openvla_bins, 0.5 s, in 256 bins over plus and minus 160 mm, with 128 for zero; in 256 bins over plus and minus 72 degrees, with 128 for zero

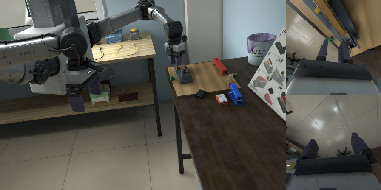R -166 10 887, 12 88 46, -32 47 -82, 94. L 168 -166 1526, 12 88 46, 67 27 -69, 31. Base. Camera 669, -12 -88 -46

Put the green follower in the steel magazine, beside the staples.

128 128 128 128 128 128 255 113 154 128 135 178 154 85 128 128 128
